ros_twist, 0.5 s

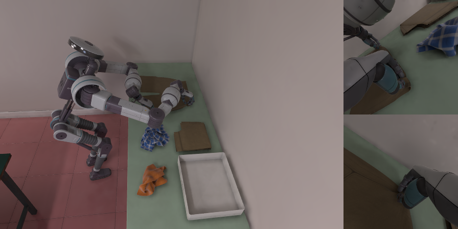R 898 -184 19, 1 0 -100, 96 -29 1, 8, tips 23 49 149, 29 75 152, 6 81 152. L 509 -184 20, -1 0 -100, -95 30 1, 8, tips 22 -46 150, 29 -73 152, 6 -76 153. Base. Camera 30 -1538 1371, 34 64 -69, 91 -42 6

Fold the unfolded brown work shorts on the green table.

right_twist: {linear: {x: -0.009, y: 0.002, z: -0.002}, angular: {x: 0.00, y: 0.00, z: 0.00}}
right_gripper: {position: 0.004}
right_thumb: {thumb_x: 0.000, thumb_y: -0.002, thumb_z: 0.004}
right_index: {index_x: 0.000, index_y: -0.005, index_z: 0.002}
right_middle: {middle_x: 0.000, middle_y: -0.009, middle_z: 0.000}
left_twist: {linear: {x: 0.006, y: -0.002, z: -0.002}, angular: {x: 0.00, y: 0.00, z: 0.00}}
left_gripper: {position: 0.000}
left_thumb: {thumb_x: 0.000, thumb_y: -0.004, thumb_z: 0.001}
left_index: {index_x: 0.000, index_y: 0.005, index_z: 0.000}
left_middle: {middle_x: 0.000, middle_y: 0.005, middle_z: 0.001}
cmd_vel: {linear: {x: 0.000, y: 0.000}, angular: {z: 0.000}}
